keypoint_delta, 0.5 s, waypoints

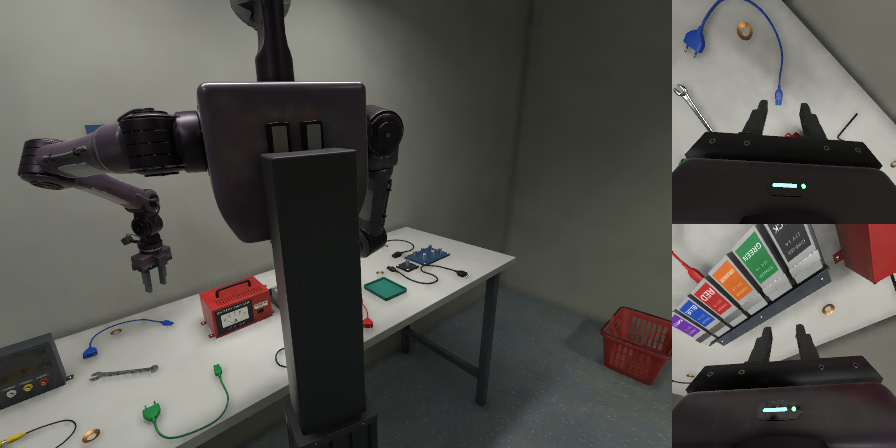R -205 458 1125, -3 97 24, -99 0 -13, 34. L -616 468 951, -11 99 4, 32 0 95, 46. Base. Camera 610, -2 29 96, 100 5 0

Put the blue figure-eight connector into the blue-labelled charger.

R500500500 L473631500555499481558498480 B500500500
